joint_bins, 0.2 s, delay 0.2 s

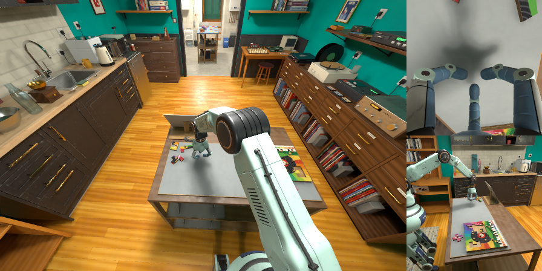R joints -23 52 76 -3 48 72, 547 242 873, -1 -1 -100, 69 -73 0, 25, tips 0 -21 132, 18 10 133, -18 11 132. Torso joints 309. Base. Camera 50 212 1563, 70 2 -72, 3 -100 0

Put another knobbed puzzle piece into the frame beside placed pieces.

115 146 95 128 144 142 46 128 128 128 128 128 128 128 128 128 128 128 128 128
